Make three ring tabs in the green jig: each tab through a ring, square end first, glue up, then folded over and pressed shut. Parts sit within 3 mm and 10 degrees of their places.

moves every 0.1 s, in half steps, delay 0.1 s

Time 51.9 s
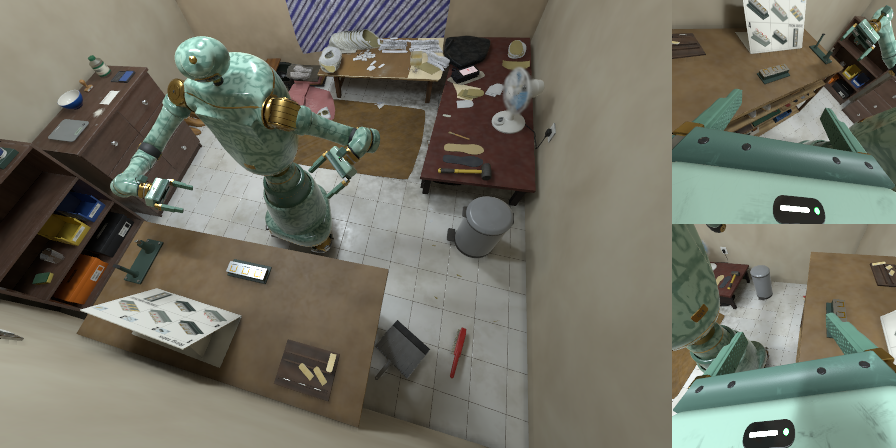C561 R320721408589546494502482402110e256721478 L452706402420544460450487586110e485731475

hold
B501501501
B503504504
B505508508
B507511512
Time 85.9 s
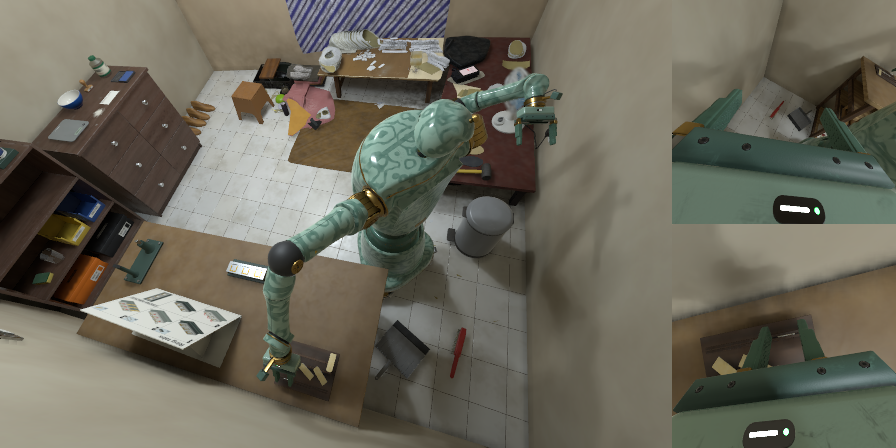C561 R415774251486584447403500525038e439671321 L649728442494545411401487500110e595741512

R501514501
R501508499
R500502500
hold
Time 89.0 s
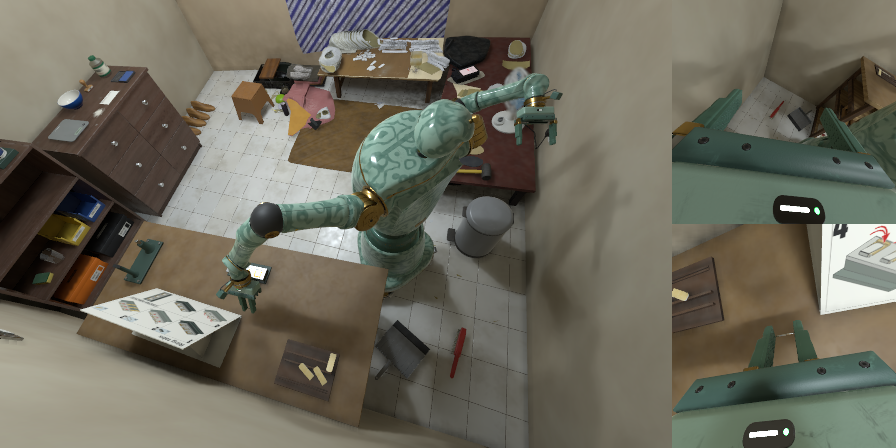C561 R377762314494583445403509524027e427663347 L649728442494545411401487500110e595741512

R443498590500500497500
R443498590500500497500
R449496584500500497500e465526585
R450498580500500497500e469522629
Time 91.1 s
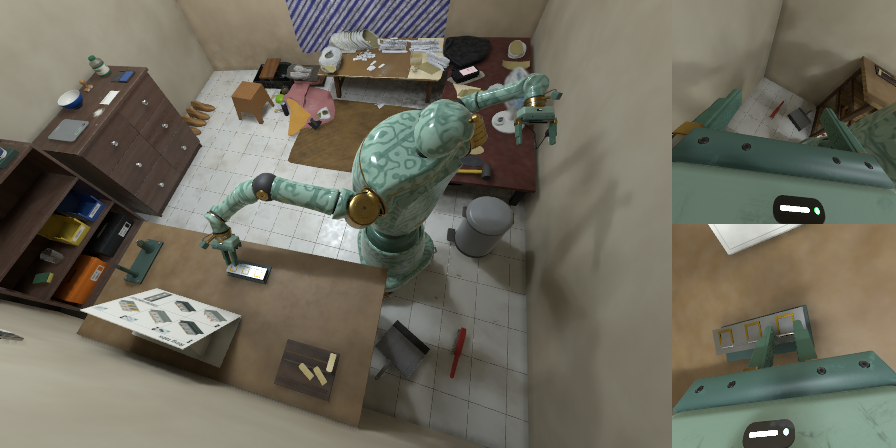C561 R352768357498583444404514524027e415686389 L649728442494545411401487500110e595741512

R500504500
hold
hold
hold
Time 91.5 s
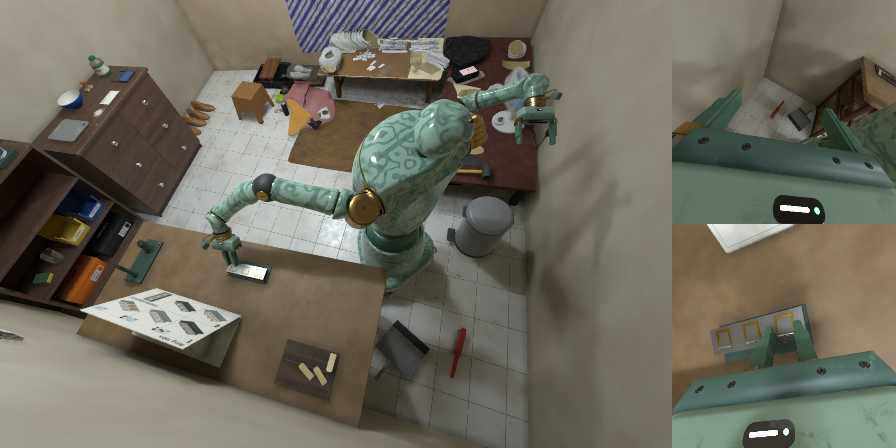C561 R352769357498583444404514524027e415687389 L649728442494545411401487500110e595741512

R497500500
R497502500500500503500
R500504500503500508500
R500506500504500515500
R500506500505500518500
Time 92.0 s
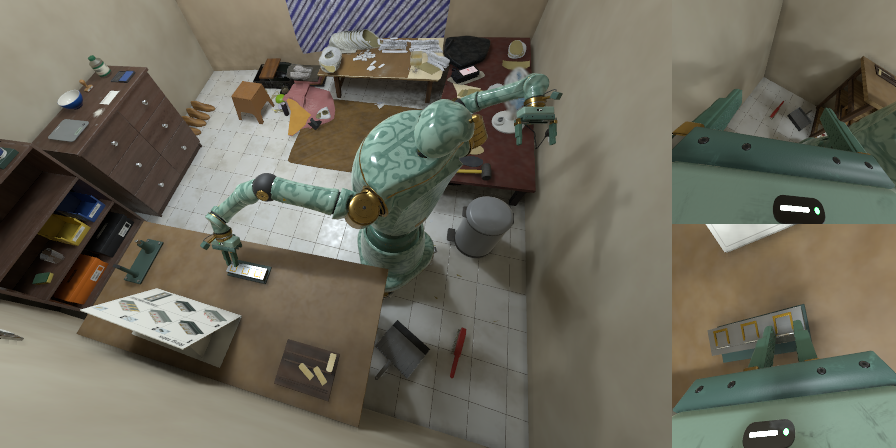C561 R352770357495584446404510524027e415684390 L649728442494545411401487500110e595741512

R500506500505500518500e509476506
R500504500503500511500
hold
hold
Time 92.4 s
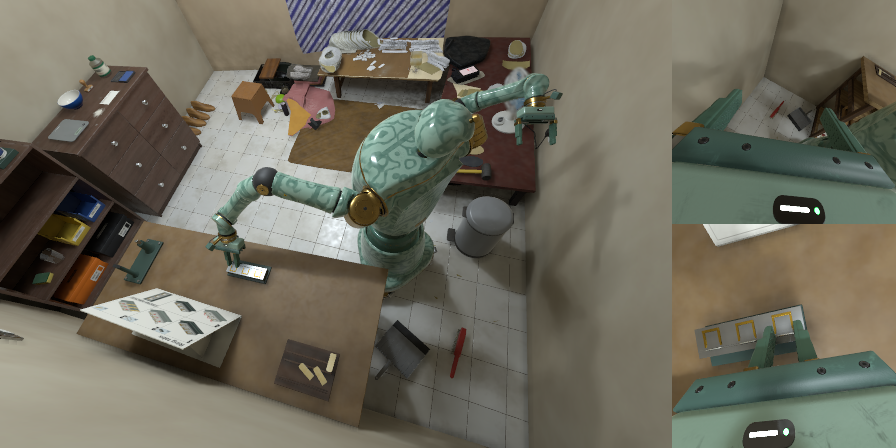C561 R352771357486584448403499525027e417681391 L649728442494545411401487500110e595741512

hold
R500500500500500500510
R500500500500500500508
hold
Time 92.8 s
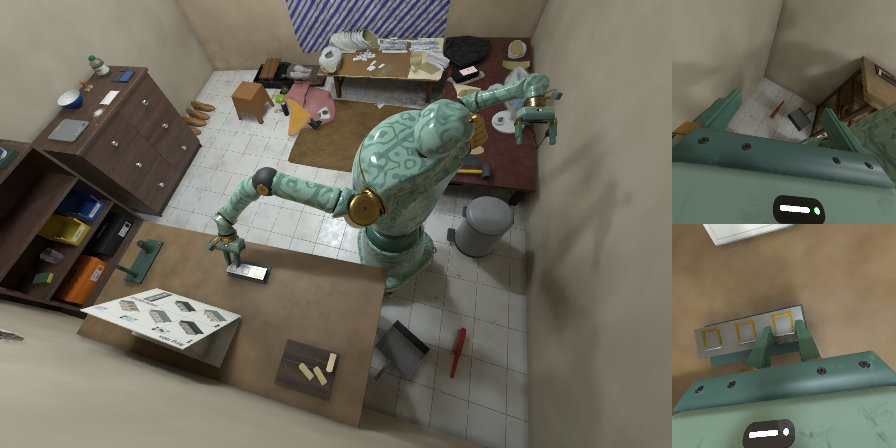C561 R352771357486584448403499524035e417681391 L649728442494545411401487500110e595741512

hold
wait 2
R500484500
R503470497500498500500e505476489
R518466484503488503500e508464480
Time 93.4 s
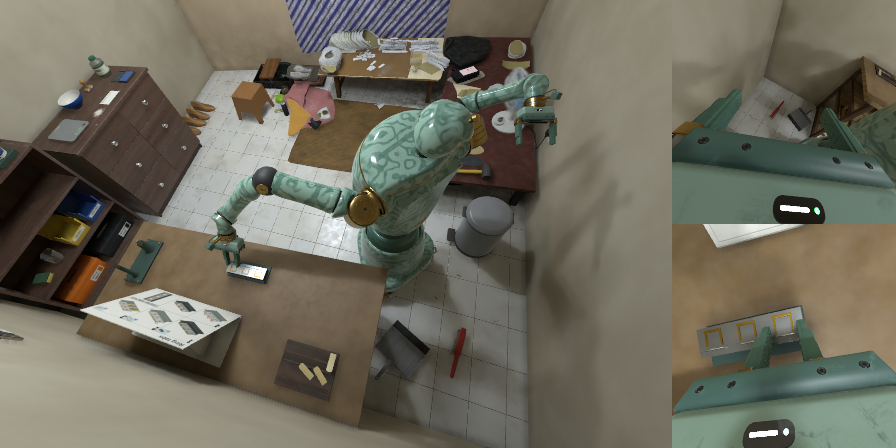C561 R352767357486584448403499524035e417678390 L649728442494545411401487500110e595741512

R536470465506476503500e510458476
R556480448511454505500e509462470
R573494437514436508500e508468460
R582502429516428510500
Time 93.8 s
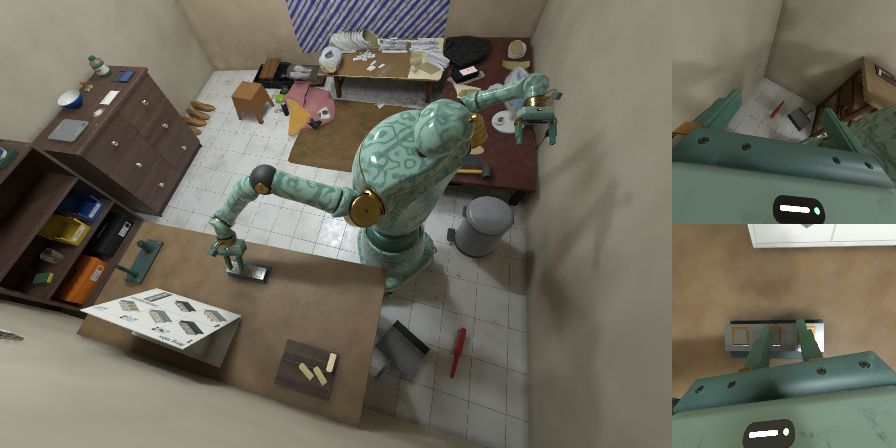C561 R361763348495587451400494499035e419672386 L649728442494545411401487500110e595741512

R585502427516428510500
R587502428516428510500
R587502428519426510500
R585502427519426510500
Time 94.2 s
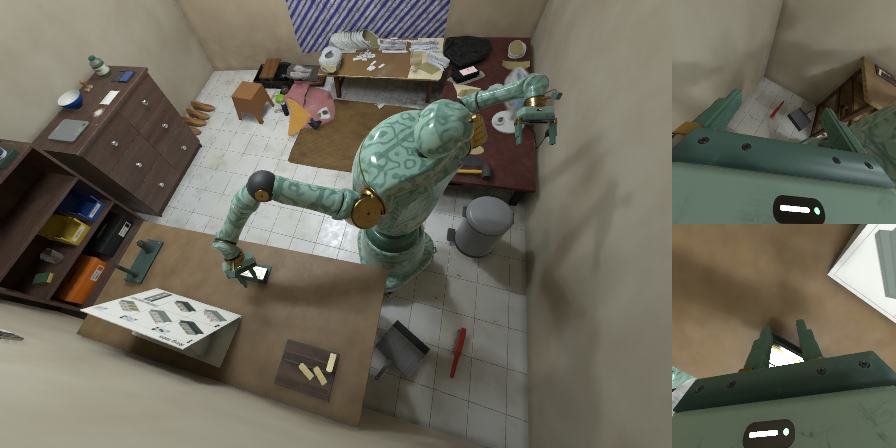C561 R382764331513594468419491441035e422663371 L649728442494545411401487500110e595741512

R582502427517428508500
R581502428516430510500
R581500428516430510500e530482418
R579500427510428513500e533484426
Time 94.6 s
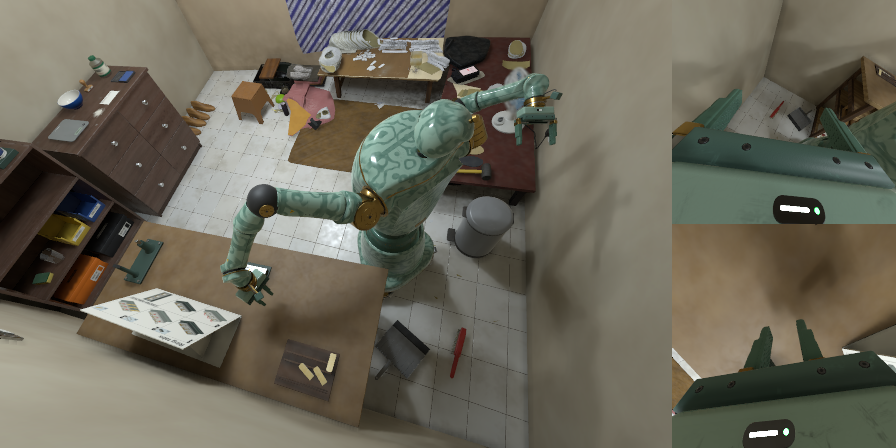C561 R397765317517597486455495411035e426660359 L649728442494545411401487500110e595741512

R578502425503428514500e530486443
R577500424495430514500e529488456
R575500422490430516500
R577500421489430517500
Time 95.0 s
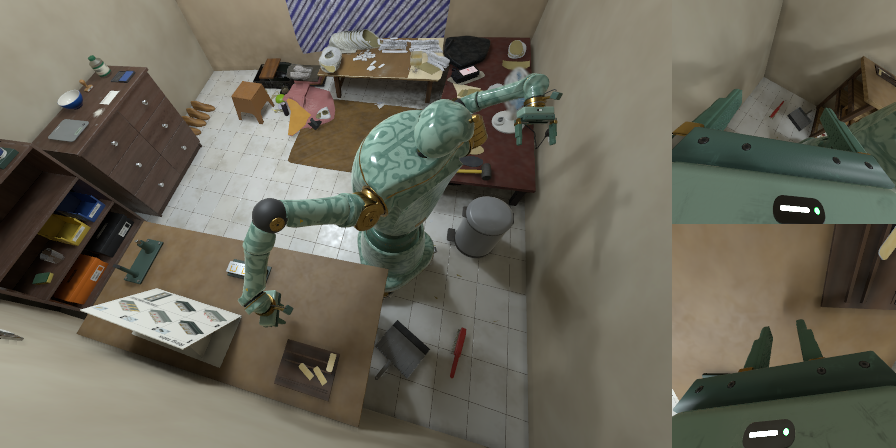C561 R414765301511599496508495400035e433657345 L649728442494545411401487500110e595741512

R577498418488430519500
R577498418486430517500
R577500421489430517500
R577500418489430517500
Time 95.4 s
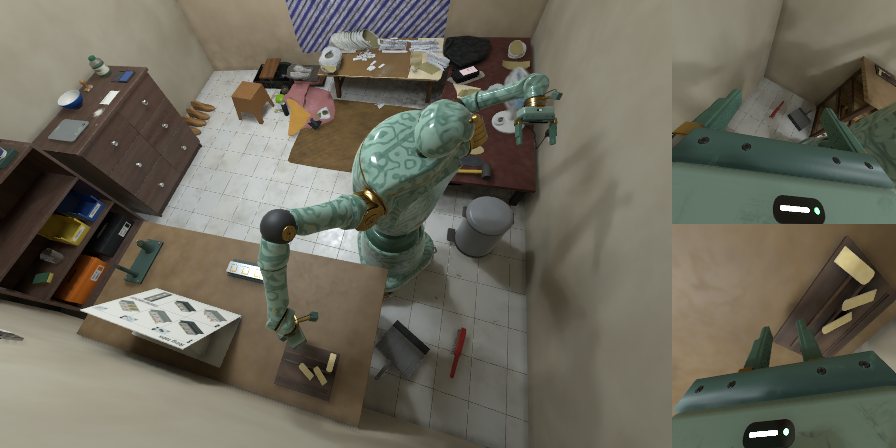C561 R431766284501600491559492419035e439655336 L649728442494545411401487500110e595741512

R575500420489430517500
R570500425489428517500
R560502435488430516500
R545510451490454510500
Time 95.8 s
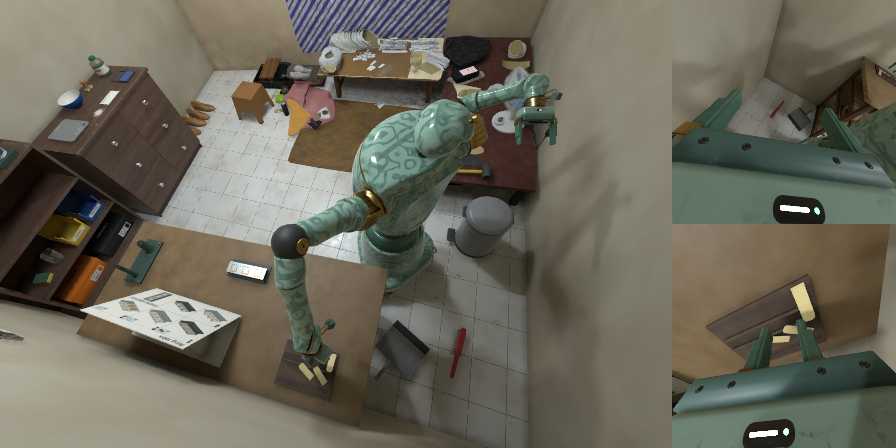C561 R448766265495598481594499467035e448658324 L649728442494545411401487500110e595741512

R532520467496482504500
R517524483
R504524493
R500514500499500499500
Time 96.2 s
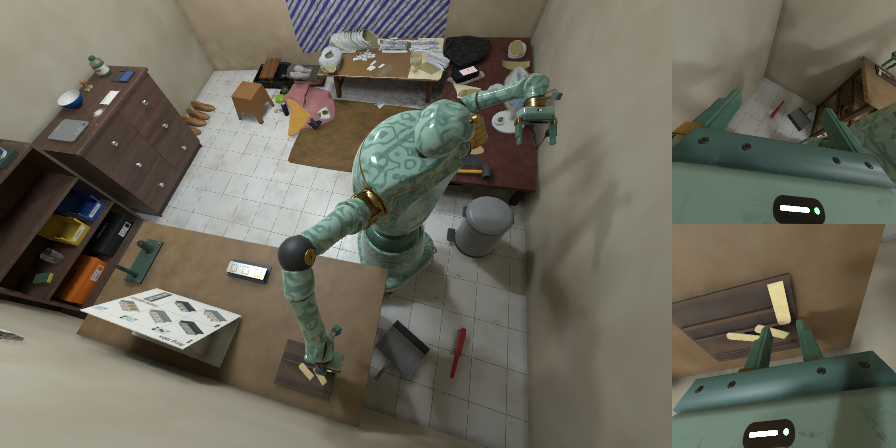C561 R453771261495598480597500475035e451661319 L649728442494545411401487500110e595741512

R499504501
hold
hold
R499508499501500501495
R499516499
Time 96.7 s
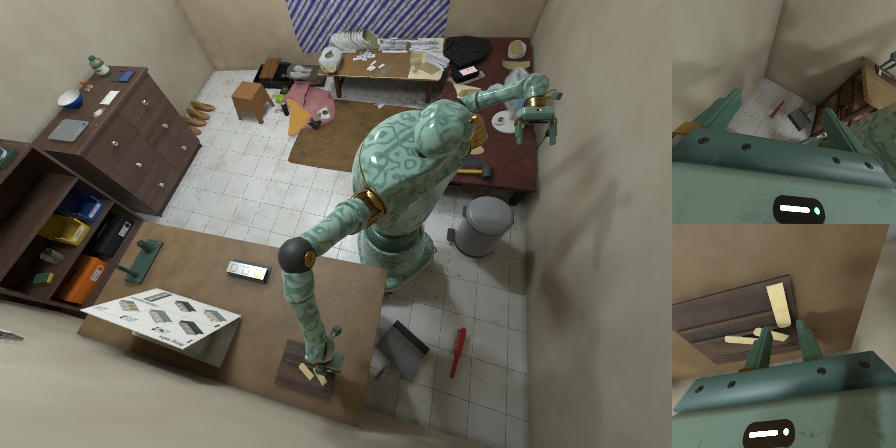C561 R453772261495598479597500475034e451662318 L649728442494545411401487500110e595741512

R500520500
R500518500
R500514500
R500510500
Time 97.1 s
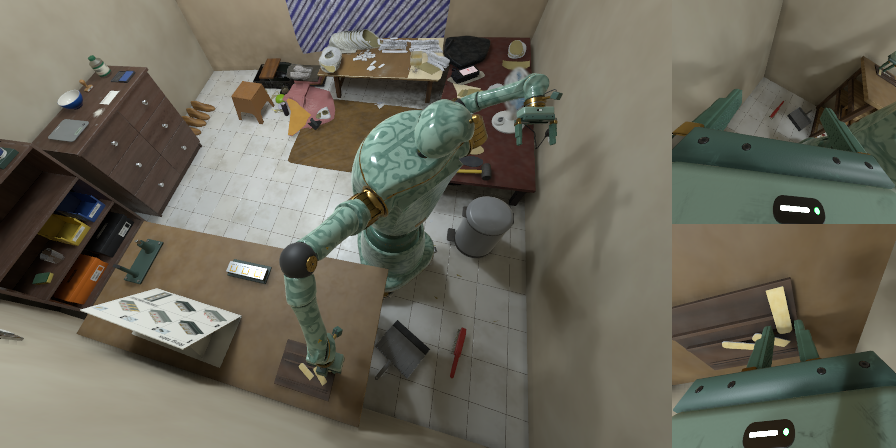C561 R453776261495598480597500475030e451665316 L649728442494545411401487500110e595741512

hold
hold
hold
hold
R500500500500500500486
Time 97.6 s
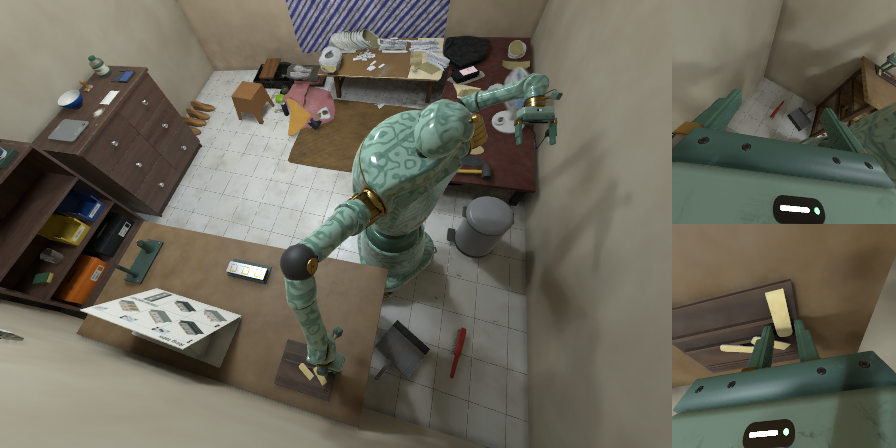C561 R453777261495598480597500475030e451665315 L649728442494545411401487500110e595741512

hold
hold
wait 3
R499484501
R497468503
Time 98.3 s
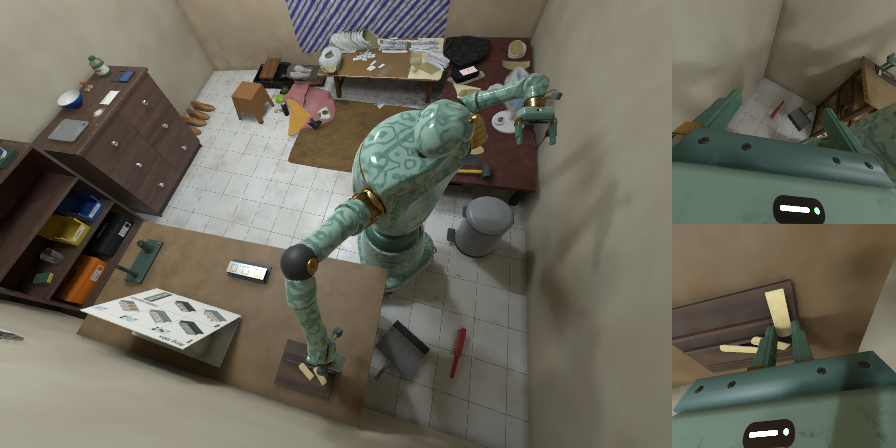C561 R453777261495598480597500475020e451665316 L649728442494545411401487500110e595741512

R493448513
R485440524501506499500
R472454540501532499500
R460478556503558497500
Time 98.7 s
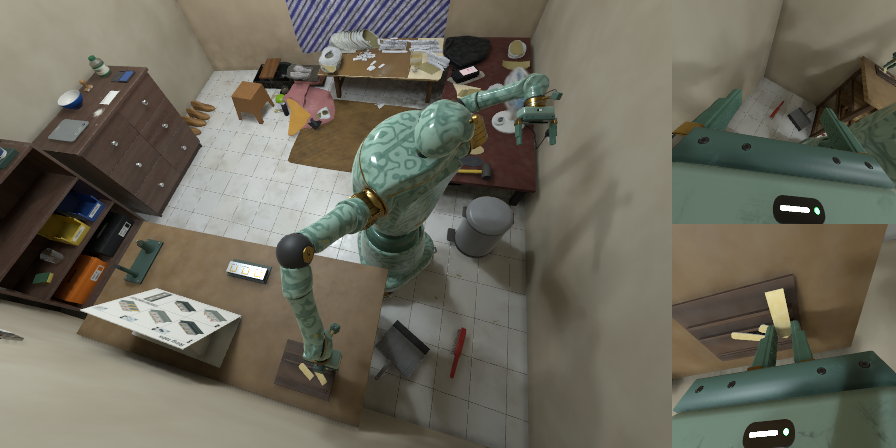C561 R450766264494598480596500471020e450656324 L649728442494545411401487500110e595741512

R450492571503572497500
R442496583503576497500
R439498589503576497500
R441498590503574497500
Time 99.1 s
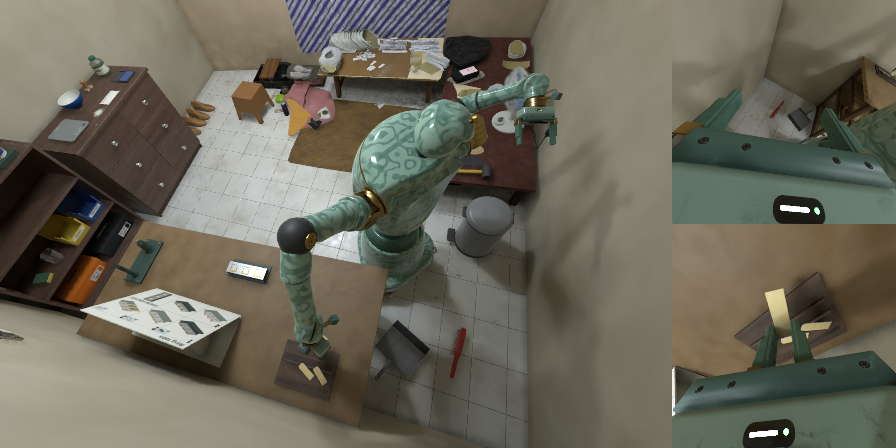C561 R439764280487598486568498426020e453650329 L649728442494545411401487500110e595741512

R441500590503574497500e503482520
R441500590503576497500e497486520
R441498590503576497500e489490523
R441498590503574497500e485494524
